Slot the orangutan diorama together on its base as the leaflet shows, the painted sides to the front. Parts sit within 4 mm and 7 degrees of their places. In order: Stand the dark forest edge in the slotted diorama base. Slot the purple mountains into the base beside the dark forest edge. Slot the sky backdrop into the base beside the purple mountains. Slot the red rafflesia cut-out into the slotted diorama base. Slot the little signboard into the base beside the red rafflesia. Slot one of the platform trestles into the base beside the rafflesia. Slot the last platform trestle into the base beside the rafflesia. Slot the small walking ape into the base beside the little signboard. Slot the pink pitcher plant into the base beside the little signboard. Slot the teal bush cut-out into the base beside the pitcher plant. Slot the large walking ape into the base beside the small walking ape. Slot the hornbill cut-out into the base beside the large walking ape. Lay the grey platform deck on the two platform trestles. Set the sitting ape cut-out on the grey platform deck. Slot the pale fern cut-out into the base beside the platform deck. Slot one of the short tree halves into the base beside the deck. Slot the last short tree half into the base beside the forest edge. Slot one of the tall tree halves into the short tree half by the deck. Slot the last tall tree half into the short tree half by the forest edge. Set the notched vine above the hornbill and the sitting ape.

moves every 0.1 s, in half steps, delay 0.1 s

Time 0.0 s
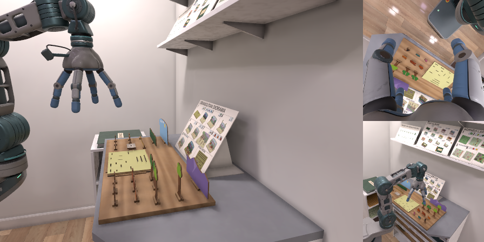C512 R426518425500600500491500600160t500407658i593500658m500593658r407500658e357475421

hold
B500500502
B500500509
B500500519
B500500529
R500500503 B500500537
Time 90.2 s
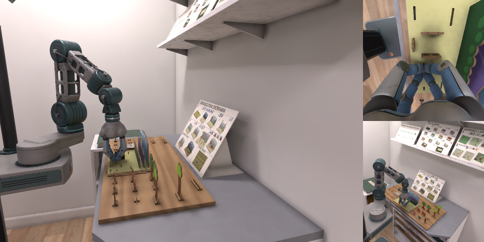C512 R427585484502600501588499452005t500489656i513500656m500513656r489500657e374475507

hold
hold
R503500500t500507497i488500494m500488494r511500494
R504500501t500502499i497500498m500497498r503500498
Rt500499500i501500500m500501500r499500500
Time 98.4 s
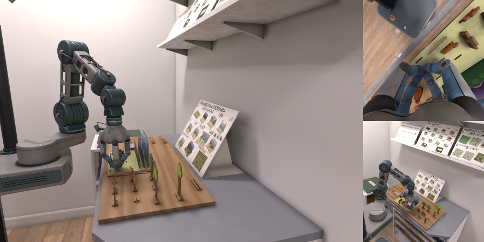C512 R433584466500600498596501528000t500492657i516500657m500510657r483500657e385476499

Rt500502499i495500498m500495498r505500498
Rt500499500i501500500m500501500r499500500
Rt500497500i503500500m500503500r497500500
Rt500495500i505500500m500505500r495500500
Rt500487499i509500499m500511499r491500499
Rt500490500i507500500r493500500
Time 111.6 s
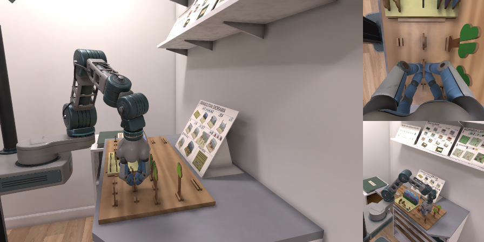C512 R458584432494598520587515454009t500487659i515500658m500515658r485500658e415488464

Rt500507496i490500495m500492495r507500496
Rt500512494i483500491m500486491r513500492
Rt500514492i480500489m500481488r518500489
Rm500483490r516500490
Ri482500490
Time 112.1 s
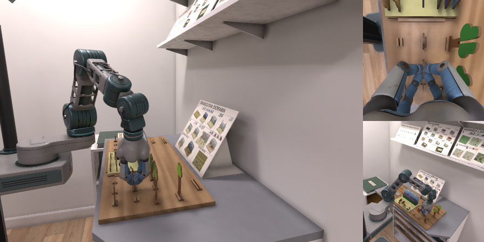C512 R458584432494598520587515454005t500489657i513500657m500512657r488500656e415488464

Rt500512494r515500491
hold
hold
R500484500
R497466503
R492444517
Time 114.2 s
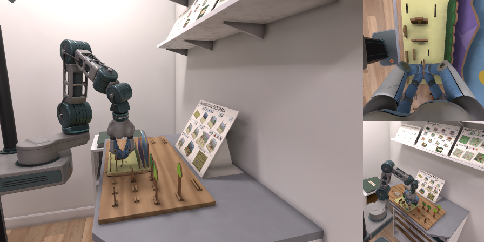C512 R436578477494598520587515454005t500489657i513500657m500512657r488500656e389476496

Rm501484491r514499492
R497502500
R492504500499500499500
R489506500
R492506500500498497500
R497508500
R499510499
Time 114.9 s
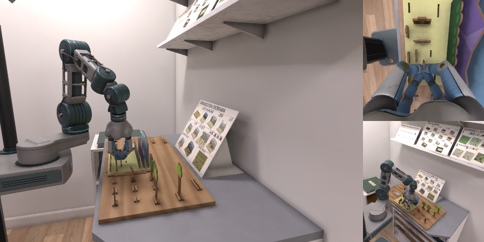C512 R434579477495598519588513454005t500489657i513500657m500512657r488500656e387476497

R500512500i482499490m501484491r514499492
R500512500i482499490m501484491r514499492
R500512500i482499490m501484491r514499492
R500510500i482499490m501484491r514499492
R500506500i482499490m501484491r514499492
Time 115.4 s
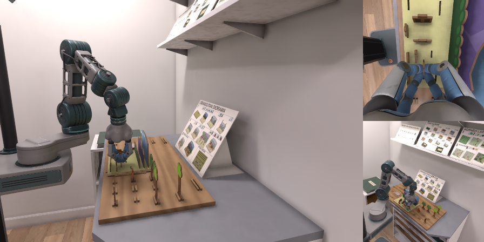C512 R434583477495598520588513454004t500489657i513500657m500512657r488500656e389476496

Ri482499490m501484491r514499493
Ri482499490m502484491r514499493
Ri482499490m502484491r514499493
Rt500508496i487499493m501489494r510499495
Rt500502498i496500498m500497498r503500498
Rt500499500i501500500m500501500r499500500
Rt500497500i503500500m500503500r496500500
Rt500494500i505500500m500505500r494500500
R500502500t500490500i509500500m500509500r490500500
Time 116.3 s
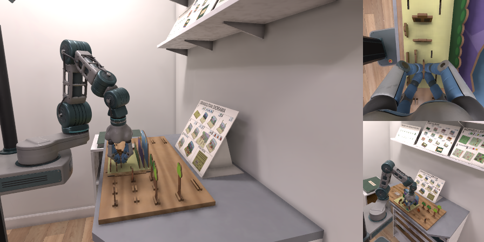C512 R434583477495598519588513454010t500486657i515500657m500515657r485500657e389476496

Rt500490500i509500500m500510501r490500501
Rt500495500i505500500m500504501r496500501
Rt500499500i501500500
Rt500502500r502500500
hold
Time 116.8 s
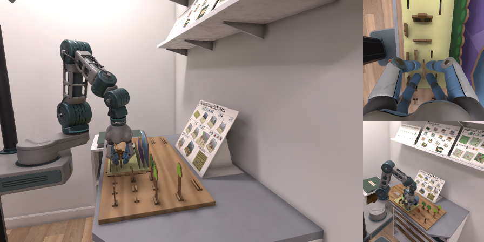C512 R434583477495598519588513454026t500477657i523500657m500522658r478500657e389476495

Ri499500500
hold
R500496500
R500486500
R500474497
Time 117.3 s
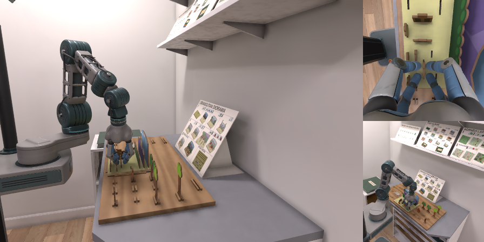C512 R434582477495598519588513454024t500479657i522500657m500522658r478500657e389476496

R501456490500498500500
R505440477499492499500
R510438454496484499500
R511446436496478499500
R514464430496476499500
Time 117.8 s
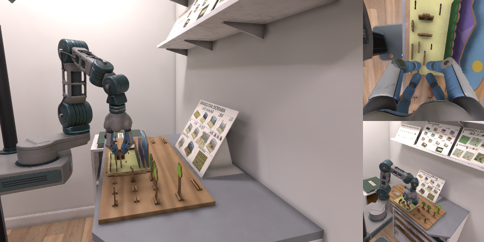C512 R436569470495598517591511461024t500479657i522500657m500522658r478500657e386475498

R514478436496478496500
R509490453497484497500
R505496469499490499500
R502500486
hold
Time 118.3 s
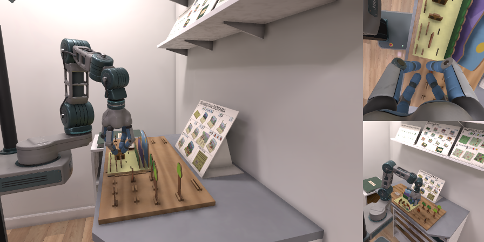C512 R438565457495599514596508475024t500479657i522500657m500522658r478500657e390476493

R500500500497500500500
R500500500
hold
Rt500499500i501500501m500501500r499500501
Rt500488504i518500506m500512504r482500506
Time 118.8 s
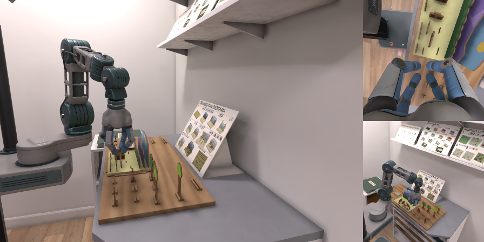C512 R438565457495599513596508475024t500479657i522500657m500522658r478500657e390476493

Rt500464507i553500506m500536507r447500506
Rt500447504i576500496m500558503r424500496
Rt500444497i578500482m500561496r422500482
Rt500459493i555500479r445500479
Rm500523494
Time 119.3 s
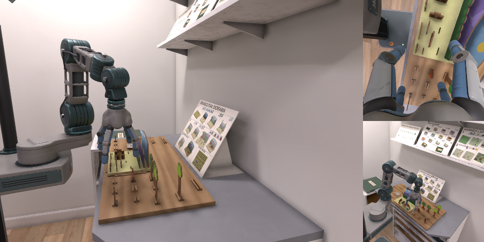C512 R438565457495599513596508475138t500421662i598500656m500579662r402500656e390476493

Ri514500490r486500490
Ri509500492r489500491
Rt500507500i507500493m500494500
R500496500t500512500m500488500
R500492500t500512500r498500498
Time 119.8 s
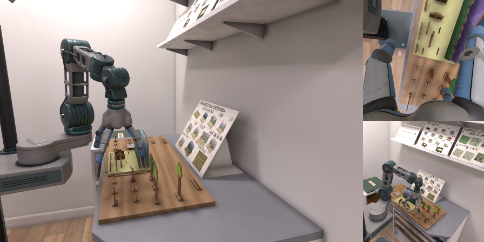C512 R438565457495599513596508475160t500410658i622500640m500590658r377500639e390476493

R500488497t500511499m500490499
R501484493500498500500t500511499m500490499
R503482489500496500500t500512500m500489500
R504482484499494499500t500513500m500489500
R504484476499492499500t500513500m500488500
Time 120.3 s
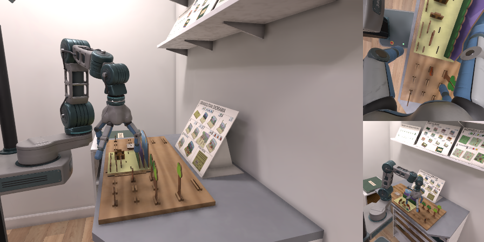C512 R438561455495599513597508477125t500429657i624500638m500573658r376500638e390475493

R506486470499490499500t500512500m500489500
R507488463499488499500t500512500m500489500
R507492460497486497500t500512500m500488500
R507496457497486497500t500512500m500488500
R509498456496486499500t500512500m500488500
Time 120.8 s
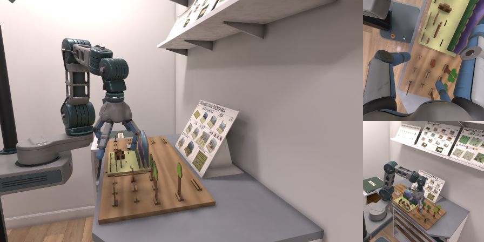C512 R440558447496599510599506487090t500448657i624500638m500557658r376500638e393476489

R509500456496486499500t500512500m500488500
R507502457497486497500t500512500m500488500e515510481
R507504457496486496500t500512500m500487500e515510481
R507506457496484496500t500512500m500487500e515508478
R509508456496486499500t500512500m500487500e518506478
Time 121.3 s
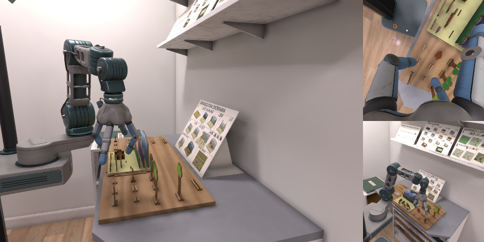C512 R442559435497600507600503500054t500467657i624500638m500540658r376500638e397478483

R507510457496486499500t500512500m500487500e518508475
R507512460497486497500t500505500m500487500e515506478
R507512460497486497500t500505500m500489500e515508478
R507514457496486499500t500504499m500494498r501500501
R509516459496486499500t500502500m500496499r499500500
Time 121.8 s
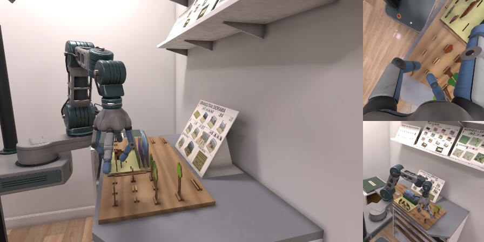C512 R444562424498600504599502514024t500479657i624500638m500522658r376500638e402479477

R507520463497488497500t500504498i499500500m500493497r501500501
R505522463496488496500t500499500i500500499m500500501r499500500
R505522469497490497500t500504499i499500501m500495498r502500502
R505522474497492497500t500506498i496500504m500492496r506500505
R504524479499494499500t500499501i501500500m500501501r500500499
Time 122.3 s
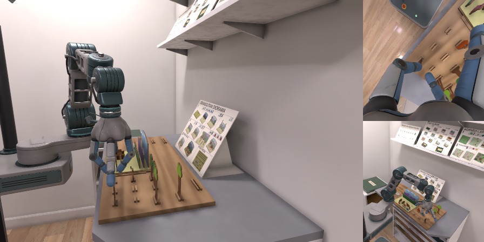C512 R446567414499600501597500524015t500483656i623500638m500517656r377500639e405482470

R502522486499494499500r498500498
R503518491
R500516494t500494501m500507502
R500512497t500495500
R499508499
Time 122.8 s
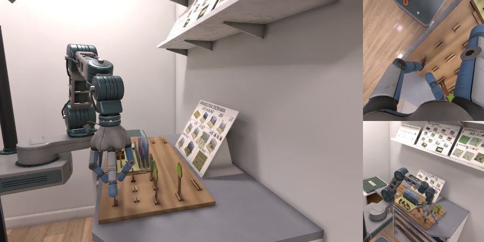C512 R447572411500600501596500528022t500479658i624500639m500520658r375500638e407483467

R500504500m500502500
hold
hold
R500502500
R500510500
R500518500499498501500
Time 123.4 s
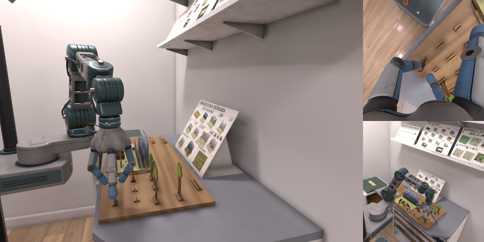C512 R447573411500600500596500528028t500477657i624500638m500523658r375500637e407484466

R500526500
R500530500
R500528500
R500522500
R500512500
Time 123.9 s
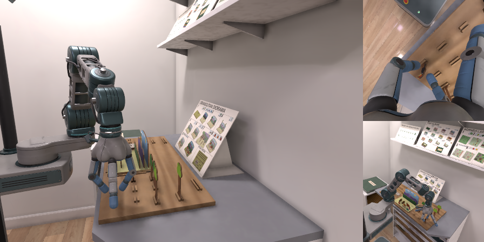C512 R447580411499600500596501528028t500477657i624500638m500523658r375500637e409485465

hold
hold
Rt500505500m500494500
hold
hold
Rt500505500m500494499
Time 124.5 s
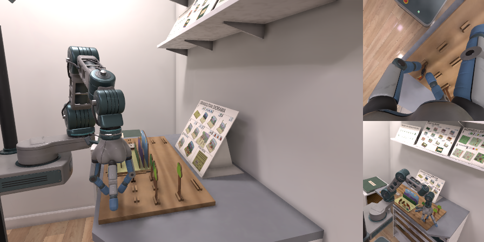C512 R447581411500600500596500528019t500481657i624500638m500519658r375500637e409486464

Rt500505500m500494499
Rt500505500
Rt500505500m500495500
Rt500505500m500496500
Rt500505500m500496500
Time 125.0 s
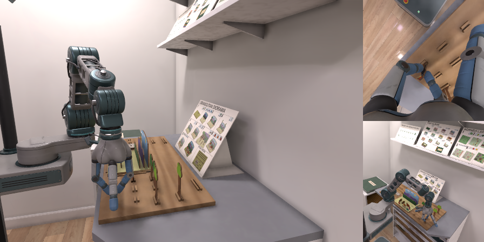C512 R447581411500600500596500528005t500487657i624500638m500512657r375500637e409486464

Rt500505500m500496500
Rt500503499m500496498r501500501
Rt500509494i498500502m500484491r505500505
Rt500516489i494500505m500474482r507500506
Rt500518487i493500506m500472479
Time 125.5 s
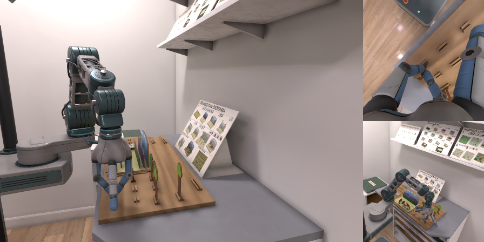C512 R447581411500600500596500528000t500491657i623500639m500509657r378500640e409485464

Ri493500506m500472480r507500505
Rt500517489i493500505r507500505
Ri493500505m500473481r507500505
R500500500i493500505r507500505
Ri493500505r507500505
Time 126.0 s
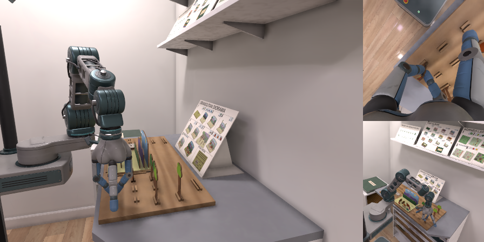C512 R447581411500600500596500528000t500492656i613500647m500508656r388500647e409486464

R500498500i493500505r507500505
R500484500r507500504
R500468506i498500501r506500503
R497456530i501500499
R495452558r504500502
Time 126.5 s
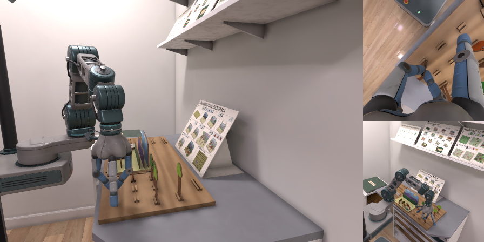C512 R447577412500600500596500528000t500492656i605500653m500508656r397500653e408485465

R491456585i499500500r505500502
R489466602i497500502
R488476612i496500502
R489484613i496500502
R489490613
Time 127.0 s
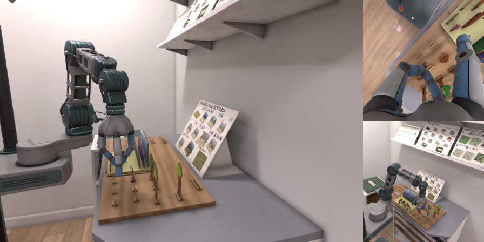C512 R444568436500600499596500528000t500492656i603500653m500508656r403500656e398478484

R489494613i497500501
R489496613i497500501
R489500613
R488508612i497500501
R489514611
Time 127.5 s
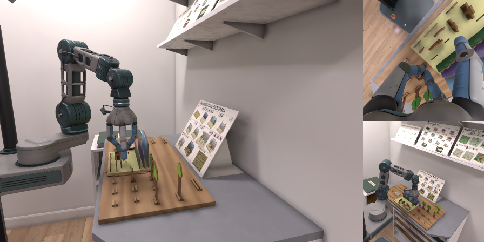C512 R441567466500600499596500528000t500492656i599500655m500508656r403500656e384475500

R490522601
R491530588
R495532561
R497530533501500499500
R500520511
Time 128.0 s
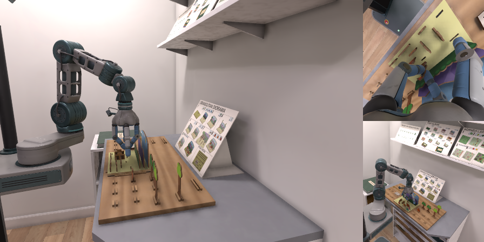C512 R438574488500600499596501528000t500492656i597500656m500508656r403500656e377475506

hold
hold
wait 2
R499500499
R496502499
R493506499499502499500
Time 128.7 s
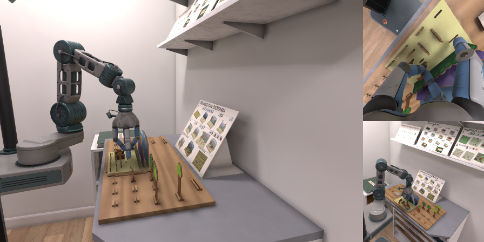C512 R438575489500600500596500528000t500492656i597500656m500508656r403500656e377475506

R491508497
R493508499499500499500
R496510499
R497510500
R500512500
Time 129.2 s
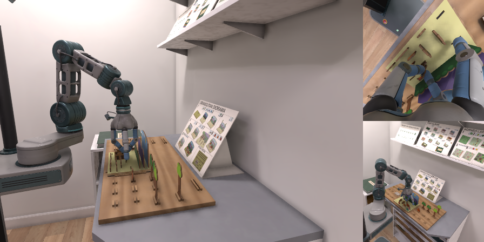C512 R437577489501600499596499528000t500492656i597500656m500508656r403500656e376475507

R503512500
R500512500t500517490m500472480
R500508500
R500504500
hold
